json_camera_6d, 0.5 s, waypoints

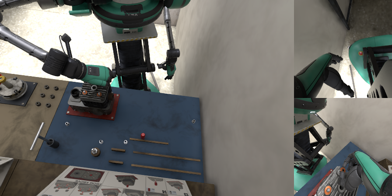R -182 -73 664, -9 28 95, 99 -10 12, 6, tips 17 31 106, 18 60 108, 7 44 68, -10 42 60, -21 40 54. L 109 -186 1125, -44 -10 89, -52 -78 -35, 96, tips 15 12 123, 21 -106 124, 4 -106 125, -13 -107 122, -28 -104 102. Base. Camera 1522, 6 -48 -87
{"right": {"position": [-0.182, -0.073, 0.664], "rotation": [-0.131, -0.954, 0.271, 0.987, -0.101, 0.123], "gripper": 0.006, "thumb": [0.017, 0.031, 0.106], "index": [0.018, 0.060, 0.108], "middle": [0.007, 0.044, 0.068], "ring": [-0.010, 0.042, 0.060], "little": [-0.021, 0.040, 0.054]}, "left": {"position": [0.109, -0.186, 1.125], "rotation": [-0.730, 0.619, -0.290, -0.523, -0.779, -0.346], "gripper": 0.096, "thumb": [0.015, 0.012, 0.123], "index": [0.021, -0.106, 0.124], "middle": [0.004, -0.106, 0.125], "ring": [-0.013, -0.107, 0.122], "little": [-0.028, -0.104, 0.102]}, "base": [0.000, 0.000, 0.000]}

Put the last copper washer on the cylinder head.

{"right": {"position": [-0.186, -0.070, 0.674], "rotation": [-0.121, -0.953, 0.278, 0.989, -0.091, 0.117], "gripper": 0.003, "thumb": [0.017, 0.033, 0.105], "index": [0.018, 0.056, 0.107], "middle": [0.007, 0.044, 0.068], "ring": [-0.010, 0.042, 0.060], "little": [-0.021, 0.040, 0.054]}, "left": {"position": [0.110, -0.186, 1.125], "rotation": [-0.730, 0.619, -0.290, -0.523, -0.779, -0.346], "gripper": 0.096, "thumb": [0.015, 0.012, 0.123], "index": [0.021, -0.106, 0.124], "middle": [0.004, -0.106, 0.125], "ring": [-0.013, -0.107, 0.122], "little": [-0.028, -0.104, 0.102]}, "base": [0.000, 0.000, 0.000]}
